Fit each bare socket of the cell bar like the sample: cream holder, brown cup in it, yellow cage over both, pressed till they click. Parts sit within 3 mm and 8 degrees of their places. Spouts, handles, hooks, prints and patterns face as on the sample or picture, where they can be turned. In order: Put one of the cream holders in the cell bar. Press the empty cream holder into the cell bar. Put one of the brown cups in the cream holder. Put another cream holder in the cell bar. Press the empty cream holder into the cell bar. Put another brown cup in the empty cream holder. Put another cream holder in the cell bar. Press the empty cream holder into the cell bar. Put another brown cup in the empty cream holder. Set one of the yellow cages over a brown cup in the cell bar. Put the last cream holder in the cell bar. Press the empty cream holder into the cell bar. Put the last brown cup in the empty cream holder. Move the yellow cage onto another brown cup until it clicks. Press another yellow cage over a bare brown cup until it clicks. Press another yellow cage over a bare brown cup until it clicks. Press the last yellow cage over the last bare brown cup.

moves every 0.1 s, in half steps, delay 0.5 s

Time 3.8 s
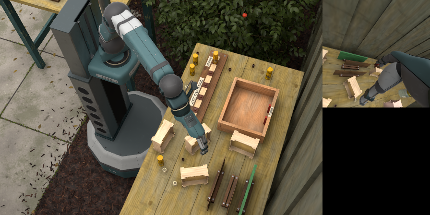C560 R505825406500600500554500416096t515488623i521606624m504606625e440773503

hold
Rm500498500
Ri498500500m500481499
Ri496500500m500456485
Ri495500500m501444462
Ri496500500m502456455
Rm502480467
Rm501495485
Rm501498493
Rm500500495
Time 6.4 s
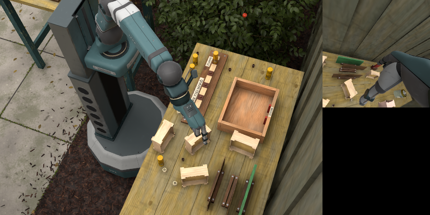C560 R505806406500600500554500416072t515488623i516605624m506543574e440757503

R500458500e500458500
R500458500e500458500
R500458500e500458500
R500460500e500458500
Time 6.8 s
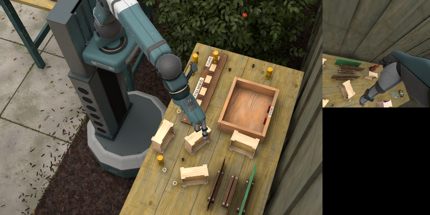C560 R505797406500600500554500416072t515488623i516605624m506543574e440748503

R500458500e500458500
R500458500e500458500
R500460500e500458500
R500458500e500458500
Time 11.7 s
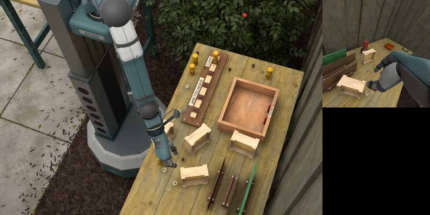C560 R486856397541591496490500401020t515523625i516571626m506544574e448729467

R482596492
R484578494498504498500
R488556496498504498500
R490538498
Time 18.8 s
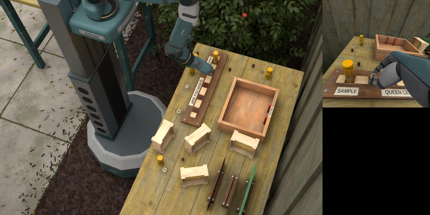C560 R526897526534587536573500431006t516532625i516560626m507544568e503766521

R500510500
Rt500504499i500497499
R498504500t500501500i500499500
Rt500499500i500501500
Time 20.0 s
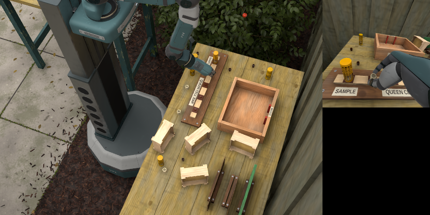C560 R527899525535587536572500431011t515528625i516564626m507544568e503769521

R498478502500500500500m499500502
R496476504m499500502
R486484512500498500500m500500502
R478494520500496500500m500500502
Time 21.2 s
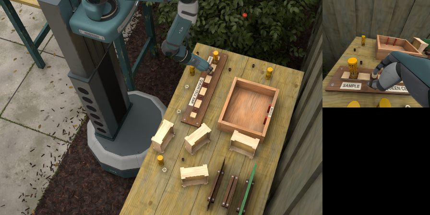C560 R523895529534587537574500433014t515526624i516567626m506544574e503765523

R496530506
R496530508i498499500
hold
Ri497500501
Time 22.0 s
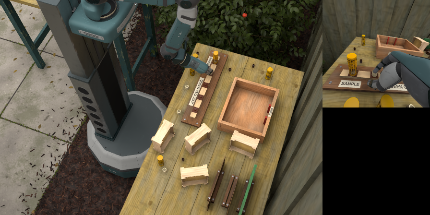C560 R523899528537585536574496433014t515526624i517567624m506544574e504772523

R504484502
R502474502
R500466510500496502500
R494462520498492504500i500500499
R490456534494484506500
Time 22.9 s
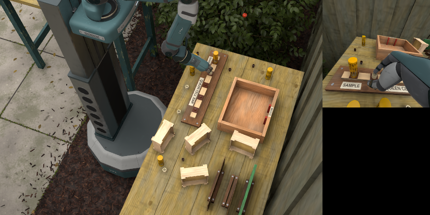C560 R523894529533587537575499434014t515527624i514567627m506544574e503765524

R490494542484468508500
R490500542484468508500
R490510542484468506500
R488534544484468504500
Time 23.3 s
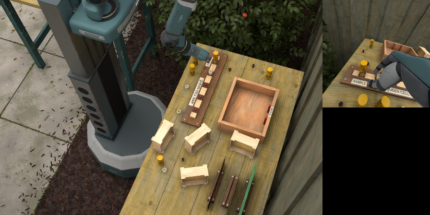C560 R520885537523591535584500445014t515527624i515567626m506544574e502753530

R486558544486468504500
R488568538490476502500
R490564530494484500500
R492550520498490500500
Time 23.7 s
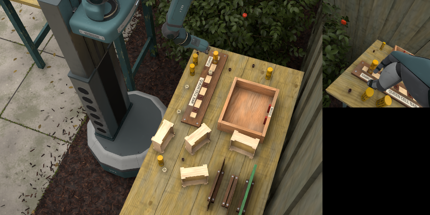C560 R517884545510596527594500466014t515527624i515567626m506544574e501748538

R494534514498494500500
R498516508
R500506502
R500500500500500500500
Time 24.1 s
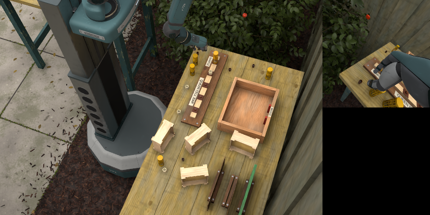C560 R515894553502598519599500487014t515527624i515567626m506544574e503757546

hold
R500500500
R498506502
R498512506500498500500t500505500i501495500
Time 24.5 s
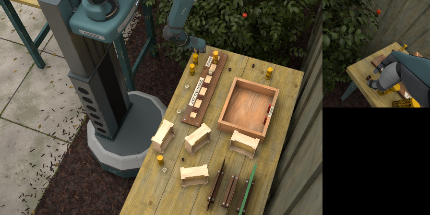C560 R514902557501598517600500493014t515527624i515567626m506544574e503765549

R498514508
R500514506500498500500
R500510504i500497499m500500499
R500508504i500497499
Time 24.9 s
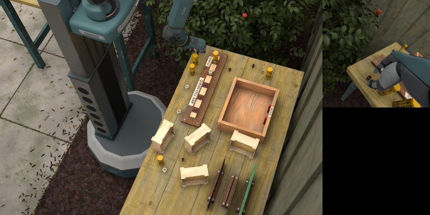C560 R514902557501598517600500493014t515527624i515567626m506544574e503765549

Rt500501500i500499500m500500501
R500502500i500501500m500500501
R500502500t499505500i500497501
Ri500496500
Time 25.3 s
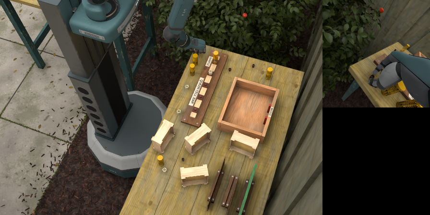C560 R513905558501598517600500494007t516531624i516562626m506544574e503768550

Rt499505500i500495500
Rt500501499i500497499
Rt501502499m500500499
Rm500500498
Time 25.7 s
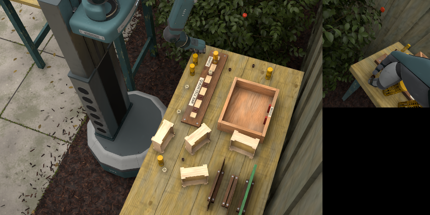C560 R513906558501598518600500494006t516532624i516561625m506544575e503769551

hold
Rm500500498
hold
R500498500
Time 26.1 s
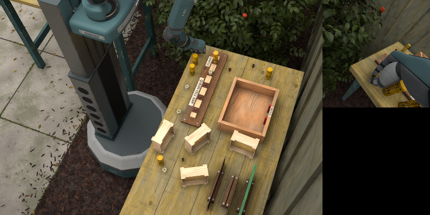C560 R513906558501598518600500494002t515534625i516558626m506544575e503769551

R500492498
R500486498
R502470496
R504454490500502500500
R510436478498504500500
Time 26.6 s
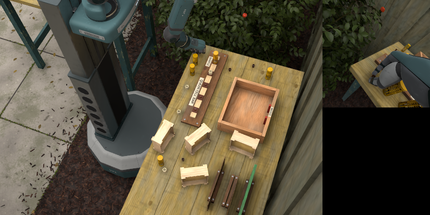C560 R513906558501598518600500494002t515534624i516558626m506544572e503769551

R514424468496506500500
R522426452494506502500
R528440440490504502500
R534460428486502502500
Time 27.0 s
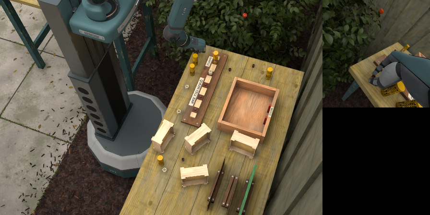C560 R513903558501598517600500494002t515534624i516558626m506544572e503765550

R536482420484502502500
R536510420486502502500
R534532428488502500500
R526542444492504500500
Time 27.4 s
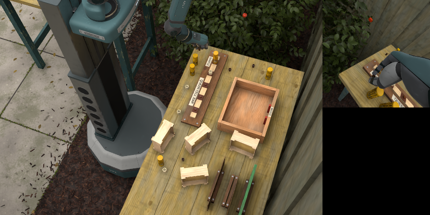C560 R517888551502599515600500491002t515534624i516558626m506544572e501750544

R514544462
R506536478498502500500
R504524488
R502512494
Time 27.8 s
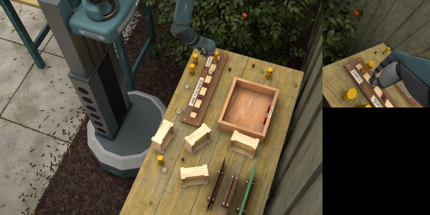C560 R524884536500600505599500489002t515534624i516558626m506544572e500743532

hold
hold
R500498500500500500500
Rt500503499
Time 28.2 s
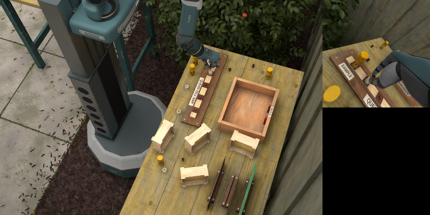C560 R528893527500600501599500487002t515534624i516558626m506544572e502752526

R500504500i501497499m500500499
R498508500
R498508500
R500506500502502500500m500500499
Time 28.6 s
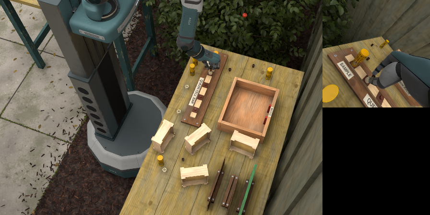C560 R528894526500600501599500487002t515534624i516558626m506544572e502754526

R500504500510514498500
R498502498518526496500
R496502494520532494500
R496502490520530494500
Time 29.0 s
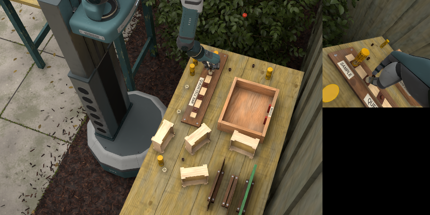C560 R528895526500600501599500487002t515534624i516558625m506544571e502754526

R498502494512520496500
hold
hold
hold
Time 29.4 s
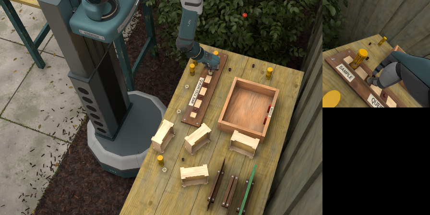C560 R528896526503600509597500474002t515534624i516558625m506544571e502756525

R500500498500500500500t500507498i500494498
R500502498t501512496i501489496m500500498
R500506500t501516495i502485495m500500497
R498508500m500500497
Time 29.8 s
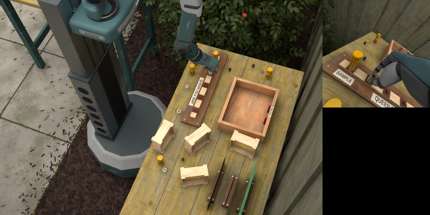C560 R528896526506598516593500463002t515534624i516558625m506544571e502757523

R498510500t501512496i502488496m500500497
R498512500t501507498i502492497m500500497
Rt501508497i502490496m500500497
Rt501511497i502489496m500500497
Rt500512496i501487495m500500497
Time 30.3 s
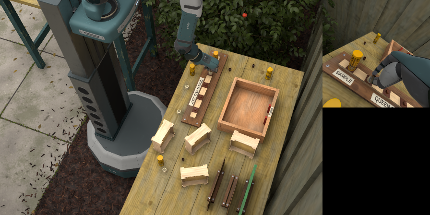C560 R528897526507598516593500463000t515536624i516557625m506544569e503758523

Rt501514495i502486495m500501498
Rt501511496i502489496
R500504498t500504499i501496499m500500501
R500502498t500498500i500501500
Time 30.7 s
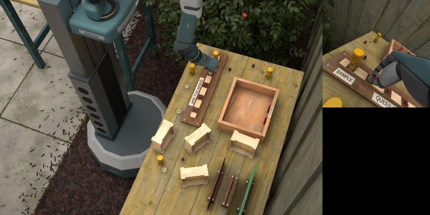C560 R528898526507598516593500463000t516536624i517557625m506544566e503759523

R500498500t500496500i500503500
R500494500i500504500
R500486500
R498478498i499502500m500500502
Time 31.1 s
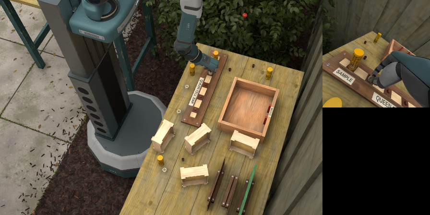C560 R528898526507598516593500463000t516536624i517557625m506545563e503759523

R492480496500502500500t500499500i499502500
R488486492t499498501m500498505
R484494488500504500500m500499504
R484500488m500500503
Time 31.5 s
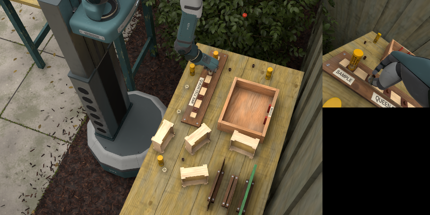C560 R528897526506598516593500463005t516533624i517560625m506545564e503758523

R490502492500502500500m500500502
Rm500500502
Rm500500502
Rm500500502
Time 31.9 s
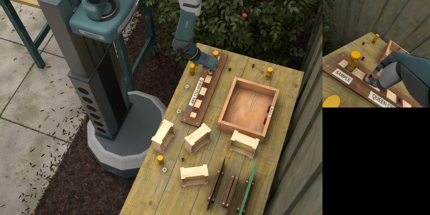C560 R526893524507598516593500462007t516531624i516563625m507544567e502754523

R498498500t500494500i499506500m500500502
R492492496502504500500t500493500i499508500m500500502
R484486492504510498500m500500502
R478480486508516496500
R476476484510522494500
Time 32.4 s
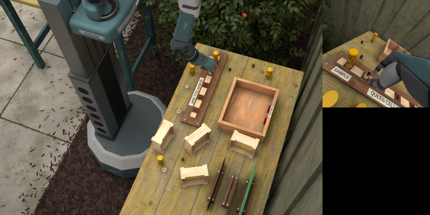C560 R524894523507598516592500461008t515530625i516563625m507543571e502755521

R480480482514526492500
R484488482516528490500
R486496480516530488500
R488500480516530486500
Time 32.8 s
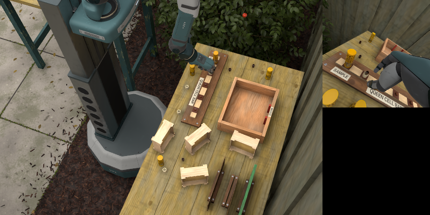C560 R522892522509598518590500457018t515524625i515570625m507543573e501753520

R486502482516528484500
R484502484516528484500
R470506488516528482500
R456506490516528480500
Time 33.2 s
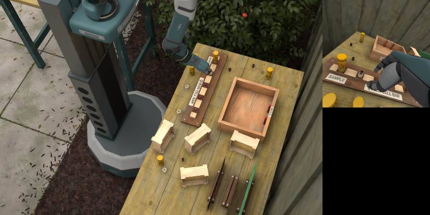C560 R518888519519595525580500440019t515523625i515571625m507543574e500752516

R448510492514526480500
R448514492514526480500
R454522490514524478500
R460530488512524476500
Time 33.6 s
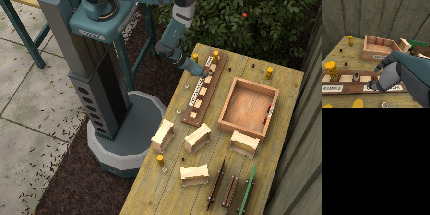C560 R516888515536588531566500425019t515523625i515571625m507543574e500757512

R460536486512524474500
R458540484510524474500
R458540482508522478500
R460538484506518484500
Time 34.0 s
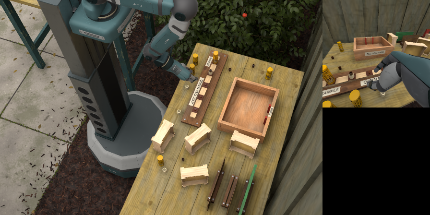C560 R506890514554578532550501413019t515523625i515571625m507543574e500770507

R468532486504514488500
R476524490502510492500
R486512494
hold
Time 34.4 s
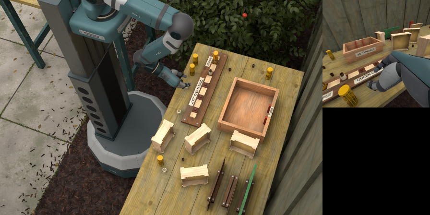C560 R498897511572564527535500406019t515523625i515571625m507543574e495791503

hold
hold
R510506502500498500500
R520514504500496500500t500506500i500495500
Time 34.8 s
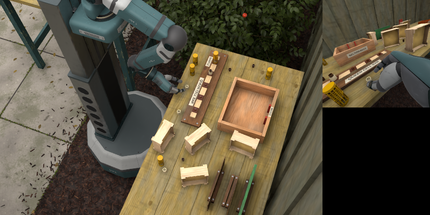C560 R492903508579557521526500403019t515523625i515571625m507543574e489804500

R522516506500494500500
R522516506500494500500i500495500
R518512506t500503499
R512508504500496500500t500504499i500496499m500500498
R508504502t500502499i500498499m499500500
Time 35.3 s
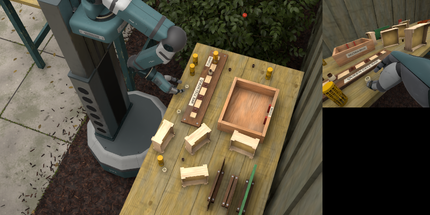C560 R493903508579557521526500403019t515523625i515571625m507543574e489805500

R504504500t500503499i501497499m500500498
R502502500m500500498
Rt500501500m500500497
Rm500500497
